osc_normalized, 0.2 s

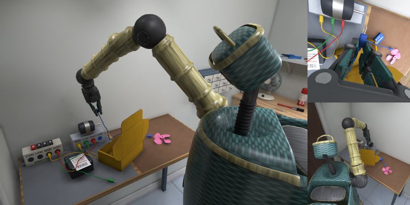R 777 -299 277, -5 -26 -96, -66 -72 23, 13. Base. Camera 142 582 820, 29 -86 -42, -94 -33 3

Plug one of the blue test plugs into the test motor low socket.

[-0.005, 0.110, -0.269, -0.014, 0.020, 0.061, 1.00, 0.000, 0.000, 0.000]
